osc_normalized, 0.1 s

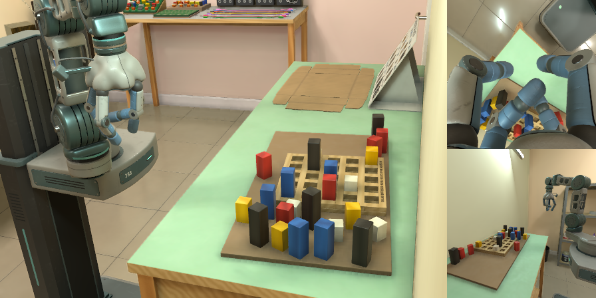R 391 -290 1151, 0 0 -100, 0 100 0, 38, tips 0 -28 158, 41 0 158, 0 29 158, 23 0 123. Base. Camera 973 -1061 1536, -39 82 -42, 91 40 -7

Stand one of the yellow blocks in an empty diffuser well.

[0.000, 0.000, 0.000, 0.000, 0.000, 0.000, 0.53, 0.000, 0.000, 0.000, 0.000, 0.000, 0.000, 0.000, 0.000, 0.000, 0.000, 0.000, 0.000, 0.148, 0.001, 0.024]
